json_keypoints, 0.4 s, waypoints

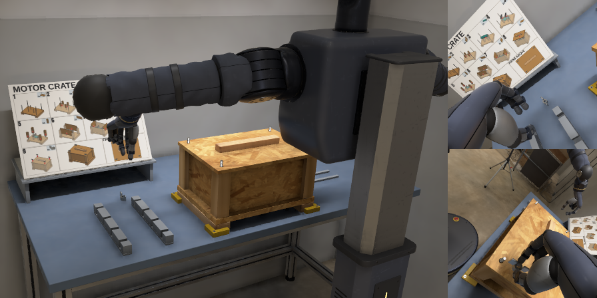R 359 -167 255, 1 -1 -100, -9 100 -1, 4, tips 15 34 124, 16 61 125, 7 45 63, -10 43 56, -22 42 51. L 520 360 202, 0 0 -100, -100 1 0, 27, tips 15 -26 125, 23 -68 125, 6 -68 126, -10 -40 66, -22 -39 60. Base. Camera -809 801 737, 81 -47 -35, -48 -87 4
{"right": {"points": [357.2, -165.4, 375.3, 359.7, -178.5, 255.4, 357.5, -154.7, 255.2], "thumb": [15.2, 34.2, 123.6], "index": [16.1, 61.1, 125.0], "middle": [6.6, 45.1, 63.1], "ring": [-10.2, 42.9, 56.3], "little": [-21.8, 41.9, 51.2]}, "left": {"points": [520.0, 359.5, 322.0, 496.7, 360.2, 201.9, 544.0, 359.6, 202.0], "thumb": [14.5, -25.7, 124.8], "index": [23.3, -68.3, 125.3], "middle": [5.8, -67.6, 125.7], "ring": [-9.8, -40.2, 66.5], "little": [-21.7, -39.4, 60.0]}, "base": [0.0, 0.0, 0.000]}

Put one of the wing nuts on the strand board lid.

{"right": {"points": [333.9, -155.1, 359.7, 335.8, -165.4, 239.7, 332.0, -145.7, 239.7], "thumb": [15.7, 40.7, 122.1], "index": [16.6, 55.1, 123.5], "middle": [6.6, 45.2, 63.6], "ring": [-10.3, 43.0, 55.7], "little": [-21.4, 41.9, 51.2]}, "left": {"points": [520.1, 359.6, 321.9, 496.8, 360.2, 201.8, 544.1, 359.7, 202.0], "thumb": [14.4, -25.8, 124.8], "ring": [-9.9, -40.0, 66.2], "little": [-21.5, -39.4, 60.1]}, "base": [-0.1, 0.0, 0.000]}
